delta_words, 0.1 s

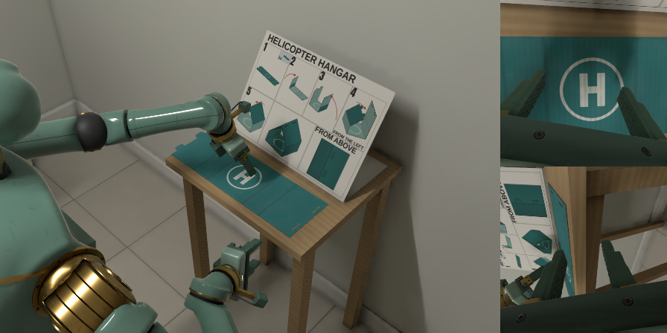R 6 997 784, 46 37 81, -7 92 -38, 44. L -29 965 1065, 32 93 19, 54 -1 -84, 88. Base. Camera 1008, 0 68 73, 100 1 0

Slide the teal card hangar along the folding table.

R right 0 L right 3 down 5 near 2 tipaway 0
